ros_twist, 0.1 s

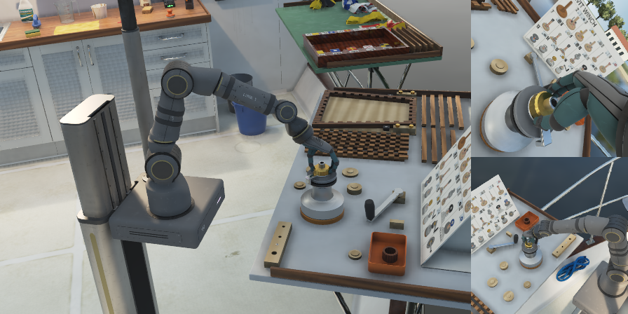R 510 131 157, -1 1 -100, 100 5 -1, 40, tips 11 13 104, 18 66 105, 3 66 105. Base. Camera 727 -1302 1003, -28 83 -48, 96 28 -8

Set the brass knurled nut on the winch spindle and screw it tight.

twist: {linear: {x: 0.000, y: 0.000, z: 0.000}, angular: {x: 0.02, y: -0.02, z: -1.19}}
gripper: {position: 0.025}
thumb: {thumb_x: 0.000, thumb_y: 0.000, thumb_z: 0.000}
index: {index_x: 0.000, index_y: 0.000, index_z: 0.000}
middle: {middle_x: 0.000, middle_y: 0.000, middle_z: 0.000}
cmd_vel: {linear: {x: 0.000, y: 0.000}, angular: {z: 0.00}}
